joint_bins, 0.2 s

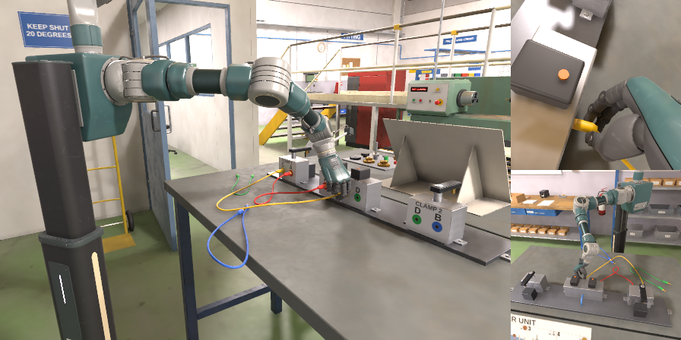R joints 86 88 -114 78 -107 68 -38, 367 -652 55, 35 5 -93, -70 -64 -30, 3, tips 13 38 124, 25 58 125, 6 54 125, -10 43 56, -22 42 51. Torso joints 805. Base. Camera -682 -755 415, 90 34 -26, 35 -94 -2

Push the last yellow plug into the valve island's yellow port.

127 125 128 124 130 127 126 0 128 128 128 128 128 128 128 128 128 128 128 128 128 128 128 128 128 128 128
